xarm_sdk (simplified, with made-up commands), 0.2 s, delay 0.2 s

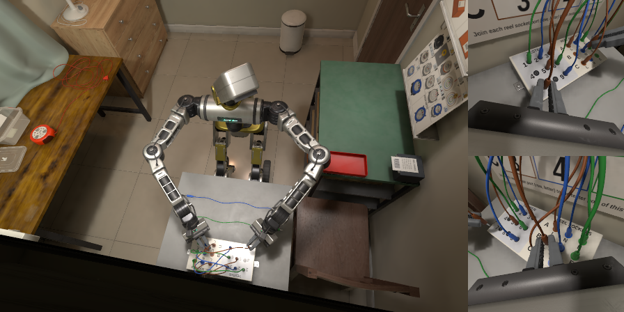R 675 -28 102, 58 51 -64, 66 -75 0, 11. L 640 164 100, 56 -52 -64, -68 -73 1, 11. Base. Camera 797 219 1265, -44 -15 -88, -16 98 -9
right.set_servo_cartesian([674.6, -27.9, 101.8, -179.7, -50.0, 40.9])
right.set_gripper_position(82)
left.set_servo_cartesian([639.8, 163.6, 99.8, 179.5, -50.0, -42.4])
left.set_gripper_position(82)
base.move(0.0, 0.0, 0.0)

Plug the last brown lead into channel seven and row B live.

right.set_servo_cartesian([686.9, -14.1, 86.4, -180.0, -50.0, 41.2])
right.set_gripper_position(0)
left.set_servo_cartesian([650.7, 149.7, 86.4, 179.7, -49.8, -42.8])
left.set_gripper_position(3)
base.move(0.1, 0.0, 0.0)
